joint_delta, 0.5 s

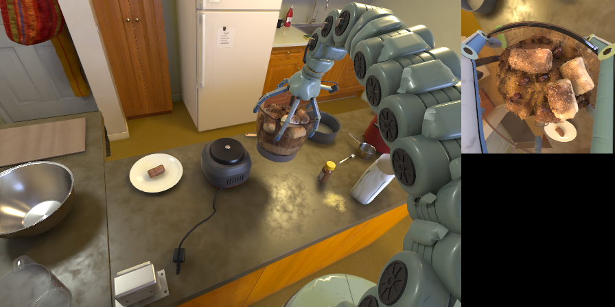R joints 118 17 -19 7 -153 -27 58, 80 -640 306, 9 -26 -96, 80 59 -8, 182, tips 0 -106 182, 99 -32 184, 61 83 184, -65 89 181, -109 -35 181. Torso joints 303. Camera 271 28 755, -2 -71 -70, -99 -7 10

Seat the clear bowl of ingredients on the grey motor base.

R459509469473499487589500t497533508i451508508m470470508r525448510l562519511 T502
